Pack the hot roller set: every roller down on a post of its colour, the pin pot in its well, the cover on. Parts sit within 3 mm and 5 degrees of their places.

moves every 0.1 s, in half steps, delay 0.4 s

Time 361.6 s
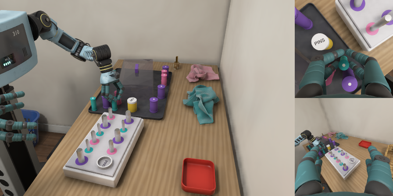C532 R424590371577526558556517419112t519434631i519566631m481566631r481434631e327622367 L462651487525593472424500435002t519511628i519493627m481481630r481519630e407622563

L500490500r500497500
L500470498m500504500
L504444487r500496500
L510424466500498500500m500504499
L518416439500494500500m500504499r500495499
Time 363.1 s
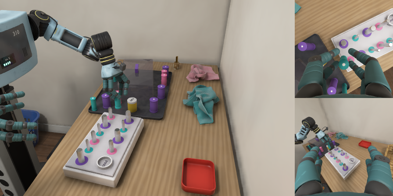C532 R424590370577526558555517418112t519434631i519566631m481566631r481434631e327622367 L474626453528593477436500423019t519518631i519483631m481481632r481519632e434605528

L507512475
L503514492
L500512500m500508498
Lr500493498
L498504502r500492498
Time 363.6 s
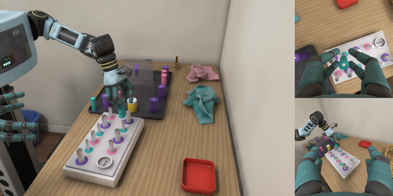C532 R424590370577526558556517419112t519434631i519566631m481566631r481434631e327622367 L479623435530593480443500418019t519518631i519483631m481481631r481519631e435598513

hold
Lm500509498
hold
hold
Lm500509497r500491497
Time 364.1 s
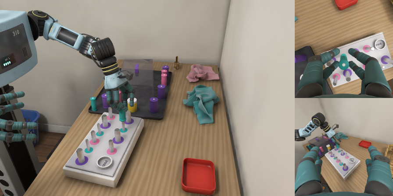C532 R424590370577526558556517419112t519434631i519566631m481566631r481434631e327622367 L480626434531593479443500418019t519518631i519483631m481481631r481519631e435598513

hold
L499500504
L499502504m500510497
L497506504r500490497
L497510504
L499512504
L499512504
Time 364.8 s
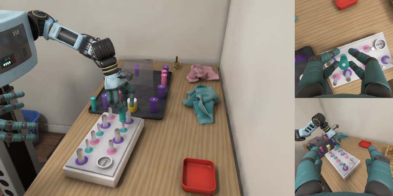C532 R424590370577526558556517419112t519434631i519566631m481566631r481434631e327622367 L480626434531593479443500418019t519518631i519483631m481481631r481519631e435599513

Lr500489497
L498504502
hold
Lm500511496
L498498502r500489496
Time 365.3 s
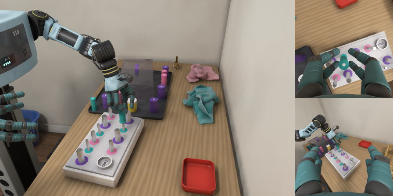C532 R424590370577526558556517419112t519434631i519566631m481566631r481434631e327622367 L480628434531593479443500418019t519518631i519483631m481481631r481519631e435600514

hold
Lr500488496
hold
hold
Lm500512496
hold
Lr500488496
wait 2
L499516504r500487496
L499534504m500513495
L499550504r500487495
L498552502
L498540502
